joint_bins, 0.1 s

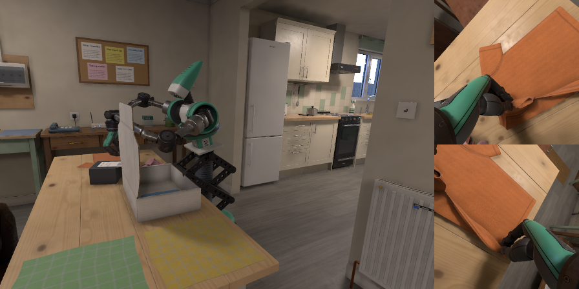R joints -53 141 63 103 99 -71 59, 495 -117 837, -52 -1 -86, 86 0 -52, 0, tips 14 40 125, 23 50 126, 6 52 126, -12 47 122, -28 49 109. L joints 77 23 -46 82 56 -114 42, 553 116 859, -57 0 -82, -82 0 57, 0, tips 14 -40 126, 22 -52 126, 2 -48 125, -12 -47 122, -27 -49 109. Torso joints 153. Base. Camera 688 1524 1205, -46 -86 -21, -88 47 3

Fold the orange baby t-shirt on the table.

130 127 130 129 129 126 128 0 128 128 128 128 128 128 128 128 128 128 128 128 128 128 128 131 129 126 129 131 128 130 0 128 128 128 128 128 128 128 128 128 128 128 128 128 128 128 125 128 128 128
